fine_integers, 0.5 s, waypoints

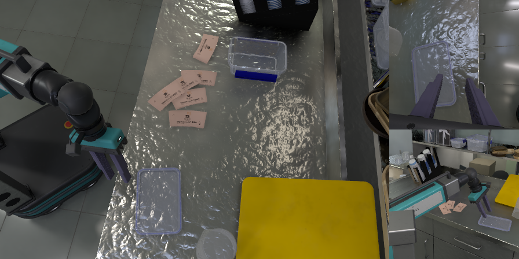R 259 -635 126, -4 -43 -90, -59 74 -32, 44. Camera 244 -955 991, 28 32 -90, 80 -60 3
25898,-63523,12647,8843,-27641,6012,4369

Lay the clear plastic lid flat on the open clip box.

27312,-68544,4446,12708,-24134,2947,4369
